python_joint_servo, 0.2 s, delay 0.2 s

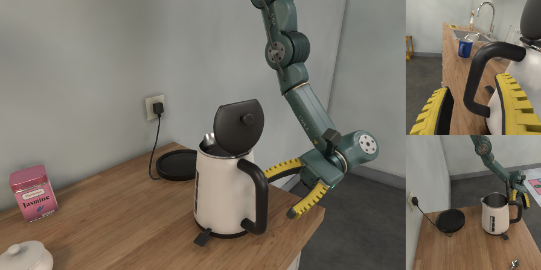R joints -82 13 -5 34 -76 -89 -66, 272 233 127, 94 -29 -18, -19 -89 42, 62. Torso joints 624. Base. Camera 629 408 422, -63 -67 -40, -71 70 -4
arm.servo_j([-1.439, 0.227, -0.084, 0.586, -1.331, -1.547, -1.153])
arm.gripper.move(0.062)
torso.move(0.624)
base.move(0.000, 0.000, 0.000)

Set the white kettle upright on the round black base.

arm.servo_j([-1.262, 0.271, -0.114, 0.510, -1.472, -1.427, -1.104])
